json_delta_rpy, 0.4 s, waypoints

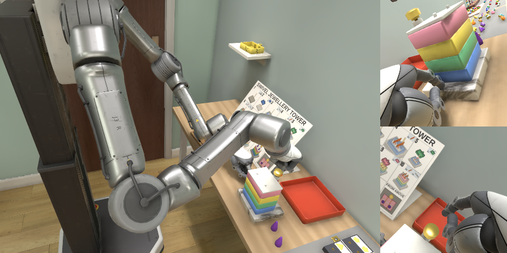R 543 -419 1004, -1 9 -100, 100 10 0, 0, tips 27 85 102, 31 118 131, 6 44 71, -11 41 64. L 535 -272 815, -2 -26 -97, -59 78 -20, 0, tips 27 -85 102, 32 -121 130, 5 -44 71, -11 -41 63. Base. Camera 82 -842 1550, 30 76 -58, 94 -33 6

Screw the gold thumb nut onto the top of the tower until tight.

{"right": {"position": {"x": 45.6, "y": 22.8, "z": 13.5}, "rotation": {"roll": -5.0, "pitch": -0.9, "yaw": 4.5}, "thumb": {"thumb_x": 0.4, "thumb_y": 0.4, "thumb_z": -0.5}, "index": {"index_x": -0.4, "index_y": -0.2, "index_z": 0.1}, "middle": {"middle_x": 0.4, "middle_y": -0.3, "middle_z": -0.8}, "ring": {"ring_x": -0.1, "ring_y": 0.3, "ring_z": 0.4}}, "left": {"position": {"x": -0.3, "y": 0.7, "z": -4.3}, "rotation": {"roll": 0.7, "pitch": 0.1, "yaw": 0.0}, "thumb": {"thumb_x": 0.1, "thumb_y": -0.3, "thumb_z": 0.7}, "index": {"index_x": -1.0, "index_y": 3.8, "index_z": 1.9}, "middle": {"middle_x": 0.4, "middle_y": 0.3, "middle_z": -0.5}, "ring": {"ring_x": 0.0, "ring_y": 0.0, "ring_z": -0.1}}, "base": {"forward": 0.1, "left": -0.1, "turn_left": 0.0}}
